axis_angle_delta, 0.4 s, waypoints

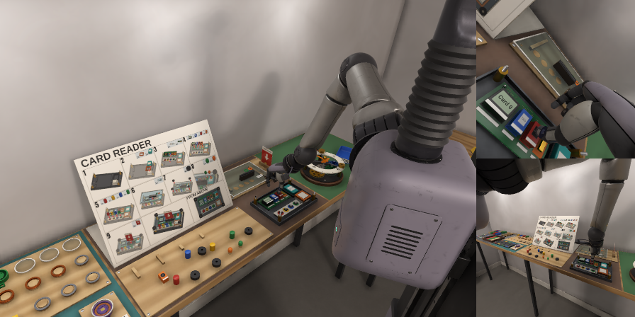R 318 -467 31, -2 1 -100, 88 -48 -2, 21, tips 12 16 105, 12 63 106, 5 37 62, -8 34 55. Base. Camera 170 487 724, 25 -82 -52, -94 -32 6

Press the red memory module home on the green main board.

position: 1.7 4.6 3.3; rotation: -0.29 -0.95 -0.10 0.9; gripper: 1.8; thumb: 0.1 0.2 0.0; index: 0.1 -0.1 0.0; middle: 0.0 0.0 0.1
base: 0.0 0.0 0.0
